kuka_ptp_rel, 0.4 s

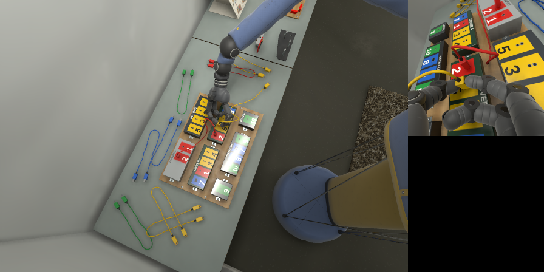R joints 62 61 -96 91 -33 24 159, 717 -307 908, 10 72 -69, 79 -47 -38, 1, tips 0 -40 172, 15 -8 161, -15 -26 118. Torso joints 938. Base. Camera 703 134 2005, 6 -32 -95, -100 -4 -5

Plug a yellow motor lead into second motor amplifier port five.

PTP_REL {A1 -0.32, A2 -0.13, A3 0.03, A4 -0.06, A5 0.23, A6 -0.15, A7 -0.09}
GRIP(0.0)
